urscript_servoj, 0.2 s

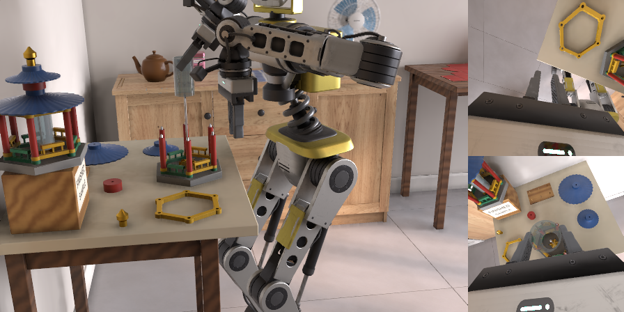R joints 137 6 -94 123 -76 97 -44, 310 -26 1108, 58 -27 -76, -43 -91 0, 53. L joints 110 79 -94 127 103 -100 39, 320 310 1013, 0 0 -100, -17 -98 0, 22. Torso joints 389. Base. Camera 825 1357 1358, -41 -85 -33, -90 44 -2
servoj([2.3948, 0.1101, -1.6324, 2.1494, -1.3286, 1.6910, -0.7702]) # right
rq_move(131) # right
servoj([1.9261, 1.3818, -1.6463, 2.2252, 1.7901, -1.7489, 0.6843]) # left
rq_move(204) # left
set_torso([0.389])
set_base([0.000, 0.000, 0.0000])

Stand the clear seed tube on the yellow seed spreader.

servoj([2.3591, 0.0808, -1.6732, 2.1832, -1.3737, 1.6589, -0.7098]) # right
rq_move(145) # right
servoj([1.9259, 1.3821, -1.6465, 2.2246, 1.7899, -1.7487, 0.6835]) # left
set_base([0.000, 0.000, 0.0001])
